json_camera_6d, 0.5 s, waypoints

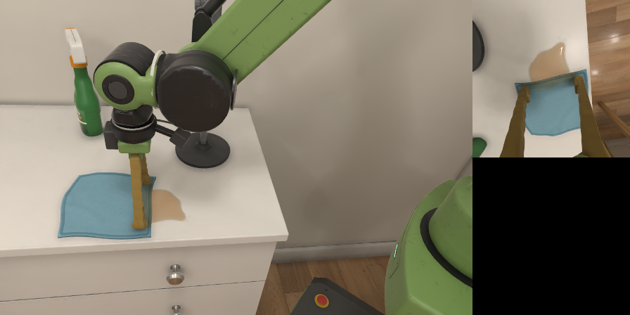R -179 81 631, -11 77 63, 13 64 -76, 96. Camera 491, 10 -77 -63
{"arm": {"position": [-0.179, 0.081, 0.631], "rotation": [0.985, -0.003, 0.171, 0.134, 0.638, -0.758], "gripper": 0.096}}

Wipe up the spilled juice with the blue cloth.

{"arm": {"position": [-0.150, 0.083, 0.637], "rotation": [0.986, -0.011, 0.168, 0.137, 0.636, -0.760], "gripper": 0.096}}
